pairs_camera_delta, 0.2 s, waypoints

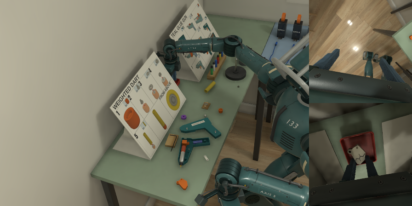R 96 -117 1960, 12 75 65, 41 -64 65, 26. L 219 341 1142, 10 75 65, -13 -64 76, 110. Base. Camera 2068, -10 -75 -65

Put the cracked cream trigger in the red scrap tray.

R: position x=+2 y=+19 z=+18 rotation rx=+0.2 ry=+0.3 rz=+0.5 grip=-10 | L: position x=+0 y=+0 z=+0 | base forward=+0 left=+0 turn_left=+0.0
